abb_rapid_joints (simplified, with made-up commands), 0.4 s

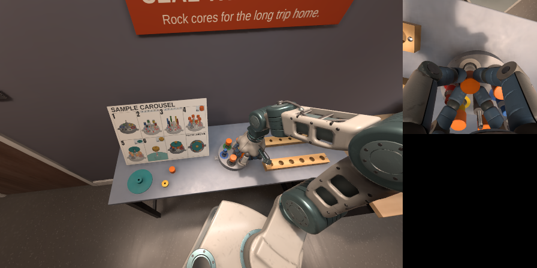R joints 7 -63 -2 136 0 45 -41, 371 189 90, 0 0 -100, -11 99 0, 23, tips 0 -20 156, 20 0 157, 0 22 157, -20 0 157. Torso joints 553. Base. Head 31 55. Camera 1 200 714, 49 29 -82, 51 -86 0
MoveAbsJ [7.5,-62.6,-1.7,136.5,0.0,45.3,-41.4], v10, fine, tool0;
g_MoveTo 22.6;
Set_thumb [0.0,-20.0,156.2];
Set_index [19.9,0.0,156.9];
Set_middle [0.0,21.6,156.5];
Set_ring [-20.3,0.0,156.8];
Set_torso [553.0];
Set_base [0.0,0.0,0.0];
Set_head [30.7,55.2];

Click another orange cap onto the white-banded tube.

MoveAbsJ [7.4,-62.3,0.2,137.2,0.0,42.8,-41.6], v20, fine, tool0;
g_MoveTo 7.9;
Set_thumb [0.0,2.9,143.2];
Set_index [-14.2,0.0,133.8];
Set_middle [0.0,-11.5,134.4];
Set_ring [14.2,0.0,133.6];
Set_torso [552.1];
